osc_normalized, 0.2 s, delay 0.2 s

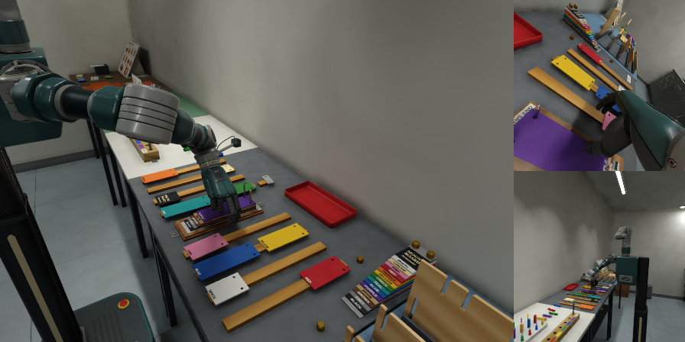R 442 -352 61, 0 -1 -100, 0 -100 1, 63, tips 15 8 124, 24 85 125, 7 86 125, -10 40 66, -22 39 59. Base. Camera 119 -1028 598, 47 75 -47, 85 -53 0

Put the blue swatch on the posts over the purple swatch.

[-0.119, -0.229, -0.005, -0.005, -0.002, -0.007, -0.30, 0.000, 0.000, 0.000, 0.000, 0.000, 0.000, 0.000, 0.000, 0.000, 0.000, 0.000, 0.000, 0.000, 0.000, 0.000, 0.000, 0.000, 0.000]
